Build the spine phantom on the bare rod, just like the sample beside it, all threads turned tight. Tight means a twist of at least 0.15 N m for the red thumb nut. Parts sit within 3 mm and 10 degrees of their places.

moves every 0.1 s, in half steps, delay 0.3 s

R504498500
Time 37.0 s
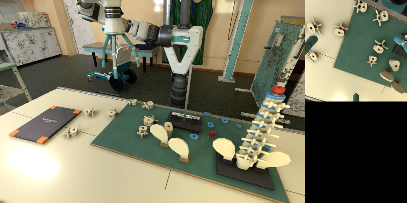C532 R461556415500600500588500453175t500404700i583548700m417548700e415498489

hold
R504500500
Re497498506
Re499490506
Re501482508
Re501480508
R502502500e501478508
Re501474508
Re501470510
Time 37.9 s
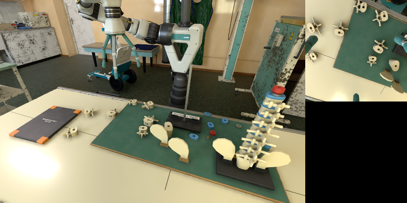C532 R461556415500600500588500453175t500404700i583548700m417548700e415495490

Re501468508
Re501466508
Re501466508
Re501466506
Re501466506
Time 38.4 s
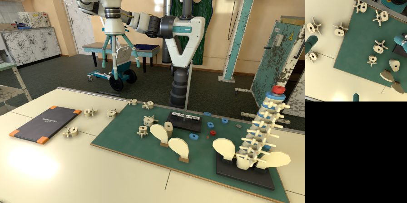C532 R461556415500600500588500453175t500404700i583548700m417548700e416488491

Re499468506
Re500468504
R502496502e500470504
Re500474504
Re500478504
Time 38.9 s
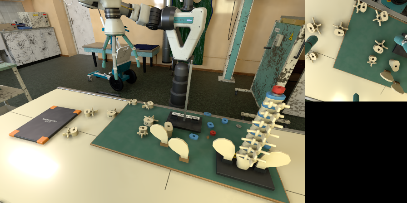C532 R461557415500600500588500453175t500404700i583548700m417548700e416481491

R504496500e500482504
Re500484502
hold
hold
hold
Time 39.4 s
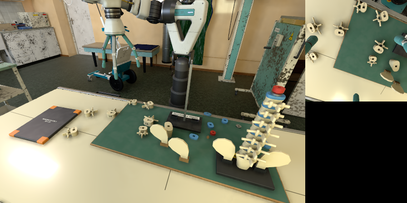C532 R461556415500600500588500453175t500404700i583548700m417548700e417476491

R502496500
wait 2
R502474502t500504500i496498500m504498500
R502450500t500510500i492495500m508495500
R504418500t500512500i490494500m510494500
R504396502t500511500i490495500m510495500
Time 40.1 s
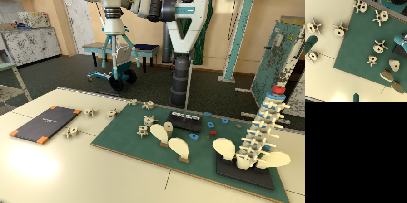C532 R461556415500600500588500453175t500404700i583548700m417548700e417475491

R504382500t500511500i490495500m510495500
R504380500t500511500i491495500m509495500
R504396500t500511500i491494500m509494500
R504418500t500511500i491494500m509494500e511464505
R504450502t500511500i491494500m509494500e505480505
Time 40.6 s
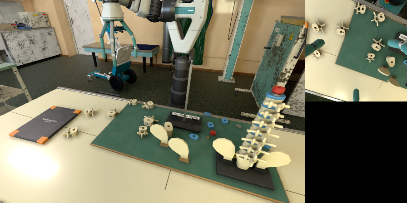C532 R461539415500600500588500453143t500422700i567539700m433539700e419468493

Rt500511500i490495500m510495500e503486504
R504490502t500511500i490495500m510495500
Rt500511500i490495500m510495500
Rt500511500i490494500m510494500
Rt500512500i490494500m510494500
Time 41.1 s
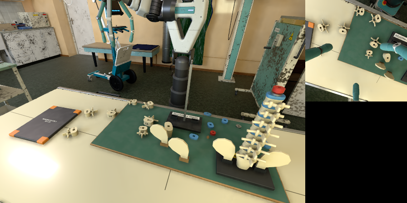C532 R461526415500600500588500453108t500440700i553530700m447530700e420463493

Rt500510500i490494500m510494500
Rt500508499i490494499m510494499
R506496501t500502500i499499500m501499500
Rt500504499i496497499m504497499
Rt500499500i501501500m499500500
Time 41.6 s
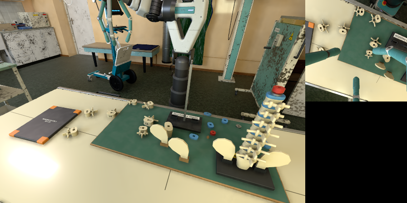C532 R461526415500600500588500453072t500458700i537522700m463522700e420463493

hold
hold
B500504502
B498515508
B495530516
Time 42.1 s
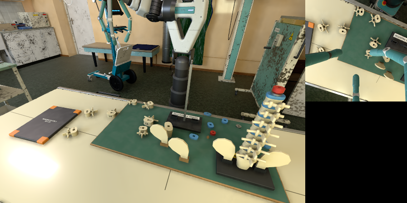C532 R462526415500600500588500453067t500459699i535520699m465520699e420462493

B493545523
B492556528
B491560530
B491556529
B492547525
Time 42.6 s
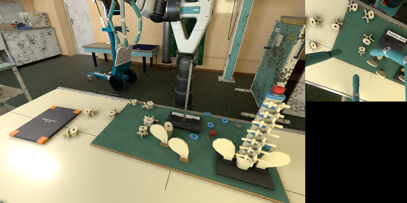C532 R482526405501600500591499459068t500459699i535520699m465520699e438462478

B495533518
B497517510
hold
hold
hold
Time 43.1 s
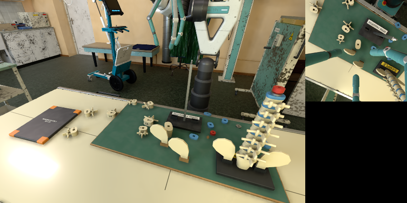C532 R515525392499600500594501466068t500459699i535520699m465520699e460463465

hold
hold
R514500498 B500500500
R515524496
R509554493500498500500
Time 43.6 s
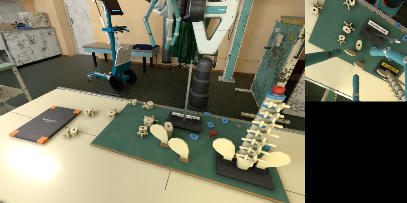C532 R510526393501600500594499466068t500459699i535520699m465520699e460463465

R505598491500494496500
R512628485501488492500
R514650484499480488500
R514658482498474484500e482586486
R512662483498470482500e483588488
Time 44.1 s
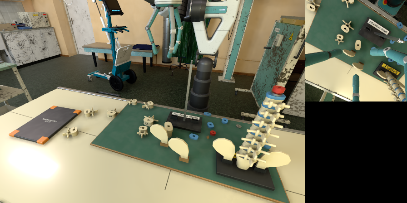C532 R512542391502600501595498469068t500459699i535520699m465520699e459468463

R512662481496468479500e485592490
R512664481496468479500
R512664481494468479500
R510662483494470481500
R512654483494474483500
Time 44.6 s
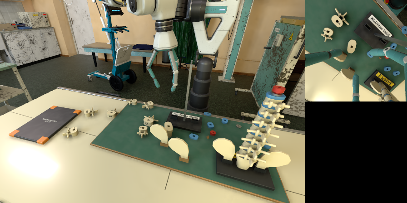C532 R515575387515599502598485490068t500459699i535520699m465520699e456486459

R510630485493480489500
R509600489495486493500
R507560493
R504528499498496498500
hold
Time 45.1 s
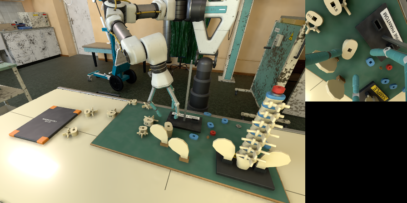C532 R517601384524597502597476506068t500459699i535520699m465520699e457504456

hold
hold
hold
R506520503e502506496
R510540503
R510552503
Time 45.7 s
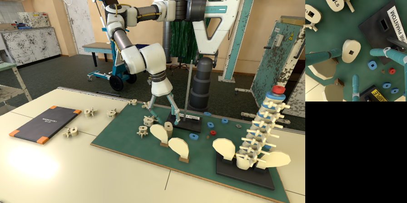C532 R518605383525597502596475507068t500459699i535520699m465520699e457506455

R510550501
R506544501
R504538502
R504524500
hold
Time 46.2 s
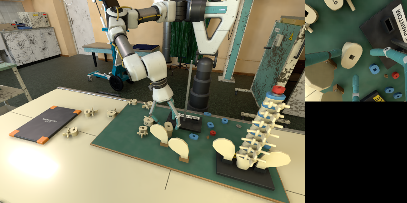C532 R519613384525597502596475507068t500459699i535520699m465520699e459510454

hold
Rt500502500i498498500m502499500
R502498502t500508500i493496500m507496500
Rt500512500i490494500m510494500
Rt500512500i490494500m510494500
Rt500501500i499499500m502499500
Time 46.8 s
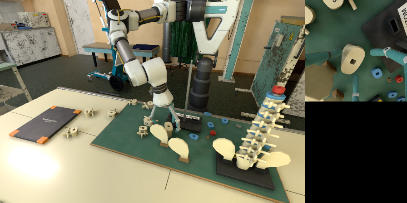C532 R519617384525597502596475507066t500460699i534520699m466519699e459512453

Rt500501499i496498499m504498499
Rt500507497i490494496m510494496
Rt500516497i482489495m518490495
Rt500515497i485491496m515491496
Ri489491497m511492497
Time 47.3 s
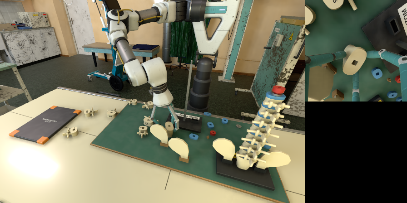C532 R519617384525597502596475507042t500470699i523514698m477513698e459512453

Rt500515496i492490497m508490497
Rm507490497
Rt500514497i493489497m507489497
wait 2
R500474500500498502500
R500448500498490502500i494489497m506489497
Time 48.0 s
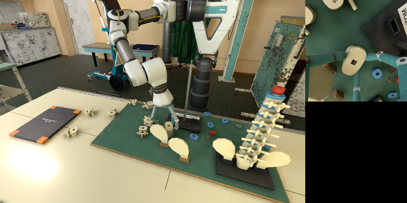C532 R519617384525597502596475507036t500471699i519513698m482512698e459512453

R504408502495472505500
R509378507493452507500
R515352510493438509500
R521338513495430511500e503418492
R526332517495428509500t500515496i495489498m505489498e507410493
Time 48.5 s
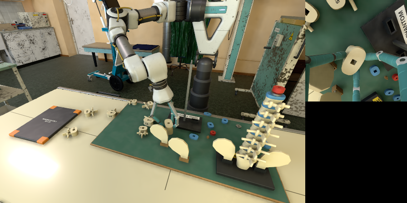C532 R519608384524597502596476516036t500471699i519512698m481512698e458506454

R532330522497430510500e511414491
R533332526497434508500e513416496
R536334533499436508500
R538336537501438506500
R541336541501442506500i496489497m504489497
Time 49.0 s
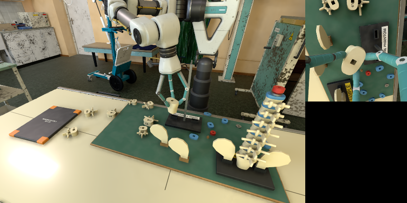C532 R522576387515599507579484559037t500470699i519512698m481511698e460489452

R546342550503446504500
R551350559501452504500
R563370574504458502500i497489498m503489498
R572396585502468502500e518444504
R572436585502480502500e514458504
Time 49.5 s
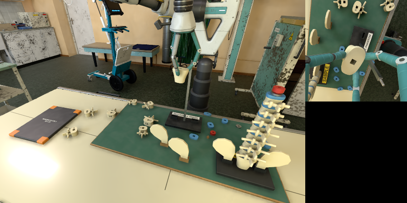C532 R529544395507599511549487586037t500470699i519511698m481511698e464474451

R564470570502490500500
R543492546
hold
R511498507
hold
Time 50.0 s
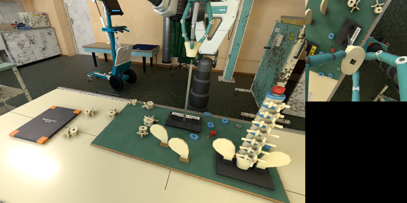C532 R542528410503599513533487593037t500470699i519511698m481510698e467465451

hold
hold
R493506489
R487512478500502498500
R487520476
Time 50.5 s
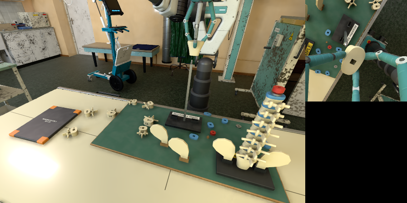C532 R544528412504599514533486593037t500470699i519511698m481510698e468465451

R490522481
R497526492
R502526498
R504528502
R504530502
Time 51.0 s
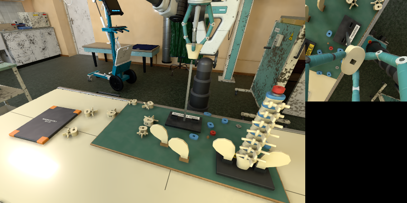C532 R541532408505599514534485593037t500470699i519511698m481510698e467468450

R502530500
R502528500
R502518500
R504510502
hold
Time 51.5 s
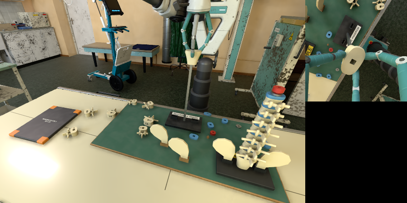C532 R541538408505599514534485593037t500470699i519511698m481510698e466471450

hold
hold
R502524498504500499500i498491499m502491498
R502552498513500496500t500513497i500493499m500493499
R502582496519500492500t500512497i501495499m499495499e498552482
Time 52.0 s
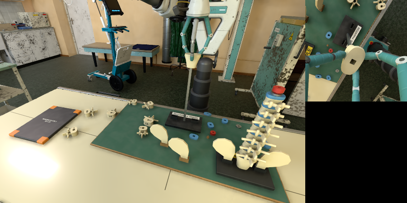C532 R541540408505599514534485593037t500469699i519511698m481510698e466472450

R500598496523500491500t500510498i501496500m498496500
R502604496523500491500i502496500
R502608498525500491500t500509499i501496500m499496500
R502610498525500491500
R502612500523500491500t500508499i499497499m501497499
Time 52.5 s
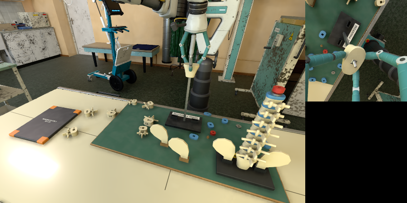C532 R541555408509596525533473590040t500470699i522512699m479511699e466481446

R502616502519500492500
R503622504
R505626505e512566485
R505630507t500508499
R505632507
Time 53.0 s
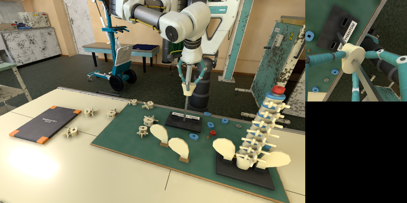C532 R541577408514591539531459586043t500469699i524513699m477512699e468496441

R505630507
R505614507
R505594507
R505568505
R503552506t500506499i498498499m501498499
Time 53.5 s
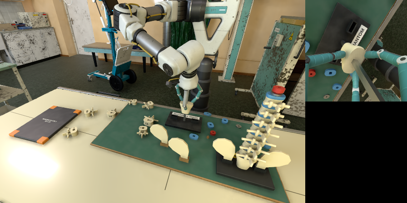C532 R541603408515591539531458585044t500468699i524513699m477512699e471509439

R505532505t500502500i499499500m500499500
R503516504502498500500t500499500i501500500m499500500
R503506504t500499500i502500500m499501500
Rt500499500i502501500m498501500
Rt500499500i503502500m497502500
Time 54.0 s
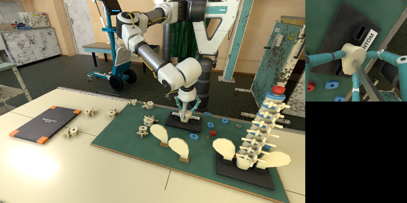C532 R541614408515591539531458585045t500467699i524513699m476512699e473515438

Rt500495500i506504500m493504500
Rt500490500i510506500m489507500
Rt500489500i508506500m491506500
Rt500496500m495504500
Rt500503500
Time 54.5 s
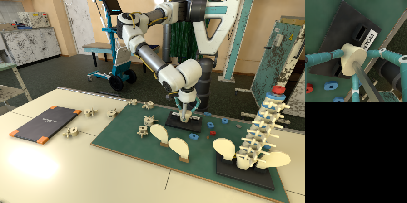C532 R541614408514591540531458585060t500460699i531517699m469517699e473515438

hold
hold
hold
R502474502
R502450500
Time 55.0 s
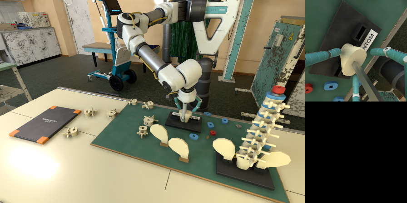C532 R541614408514591540531458585069t500458699i535520699m464520699e473515438

R501430488494494497500
R497428471489484493500t500503500i498499500m502499500
R487436440476466485500t500508500i493496500m507496500
R473446412464450478500t500512500i490494500m510494500
R450450399457438475500t500512500i490494500m510494500e475472523
R430452401451432476500t500512500i490494500m510494500
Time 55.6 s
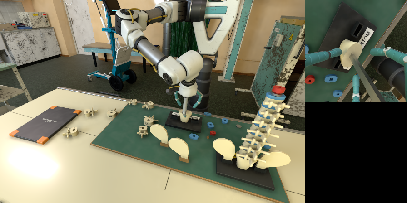C532 R541604406515592537526460588067t500460699i535520699m465520699e471509439

R406450412448428480500t500503499i496498499m504498499
R391456422448426483500t500505498i493496498m507496498
R380468427447426487500t500502500i497499500m503499500
R382484427449430492500t500503500i497498500m503499500
R401500433456440497500t500503500i496498500m504498500
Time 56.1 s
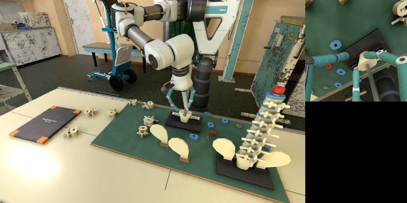C532 R529595385519597515480489597036t500475699i521512699m479512699e464504446

R428508445466454498500t500499501i501500501m499500501
R460508465478470501500t500503500i496498499m504498499
Rt500499501i502501501m498501501
R497500494
hold
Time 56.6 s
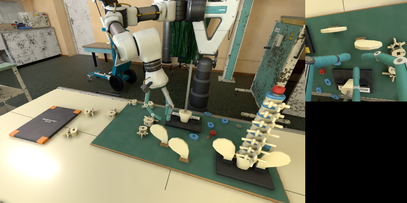C532 R508593370522597494441518579028t500478699i517510699m483510699e457507455

hold
hold
R502516500502504500500
R500536500504506500500
R498554500
R500560500
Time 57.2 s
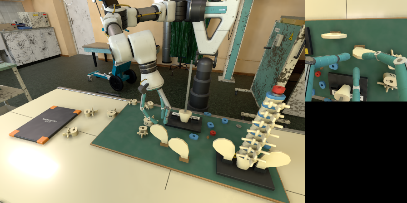C532 R507594368522597491438521576030t500479700i518510700m482511699e457507455

R502556500
R506550501
R504534500
hold
hold
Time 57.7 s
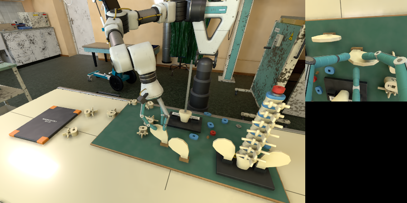C532 R507604368522597493440519578030t500479700i518510700m482511699e459512454

Rt500503500i498499500m502498500
Rt500505500i496497500m504497500
Rt500505500
Rt500505500i496498500m504498500
Rt500505500i496498500m504498500
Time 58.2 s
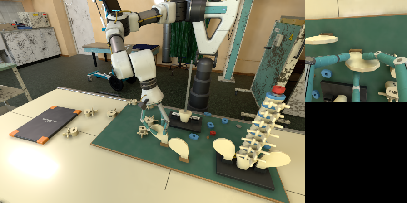C532 R507608368522597493440519578025t500481700i516509700m483509699e459514454

Rt500505500i496498500m504498500
Rt500505500i496498500m504498500
Rt500505500i495498500m501500500
Rt500500499i495497500
Rt500499500i495497500
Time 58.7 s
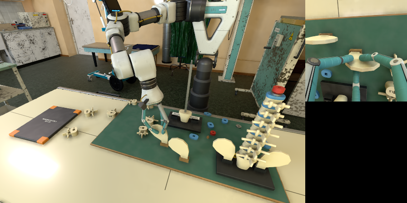C532 R507608368522597493440519578013t500488700i511506700m488507700e459514454

Ri495497500
Ri497499499m502499499
Rt500504498i493497497m507496497
Rt500509496i489495494m513493495
Rt500508497i489495495
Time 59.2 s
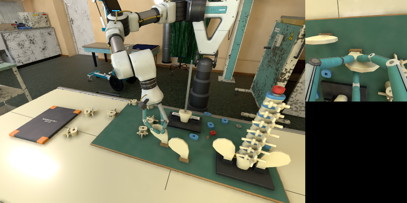C532 R507608368522597493440519578010t500489700i507503700m487507700e459514454

Ri490497496
Rt500505499m512493496
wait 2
R502478502
R503458506e494476503
R513448528500500502500
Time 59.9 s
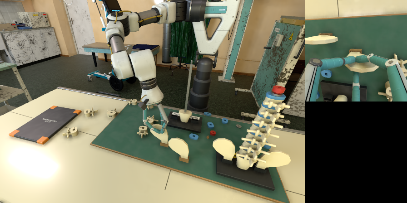C532 R507608368522597493440519578005t500492698i505501699m488507700e459514454

R526450554501500504500
R542460588i490499496
R555464610501500504500
R561470626501502504500
R564474633503502504500
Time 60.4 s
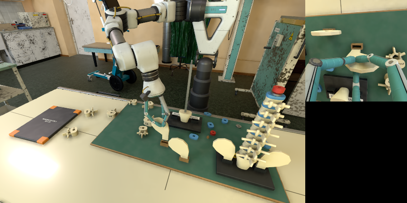C532 R509600375520598493440518578005t500492698i505501699m488507700e456508457

R560482632e473482553
R557488626504500502500
R548492605
R536496581
R522496549t500504499i490499497m513493495
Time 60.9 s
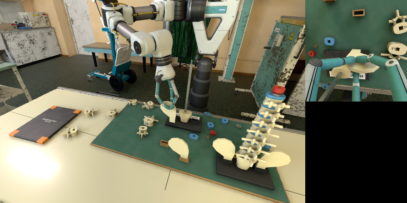C532 R522596403517598493440516578005t500493698i505501698m488507700e450504468

hold
hold
R504498502
hold
hold
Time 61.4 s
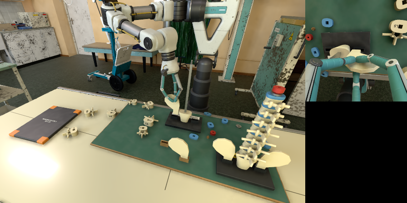C532 R525596411517598494440515578005t500493699i505501699m488507700e448504472

R496508500504500499500
R490516501506500497500i489500497m513492495
R490522501506500497500
R494520501504500497500
R502518502
R504514500
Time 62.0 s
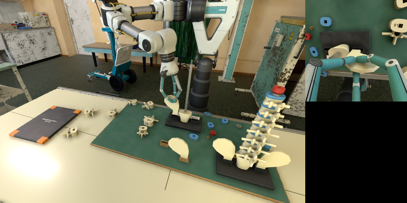C532 R524598411519598497440514579005t500493699i505502699m488507700e448505472

R502510500
hold
hold
hold
hold
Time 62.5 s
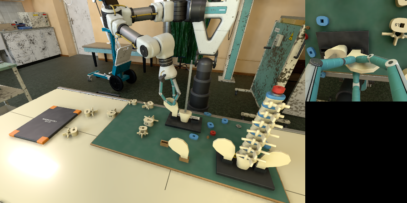C532 R524601411519598498440514579005t500493699i505502699m488507700e449507472

R504504500
R504510500
R504514500
R502516502t500502499i492500498m510494496
R502510502t500501500i497500500m503498499
Rt500499500i501500500m499500500
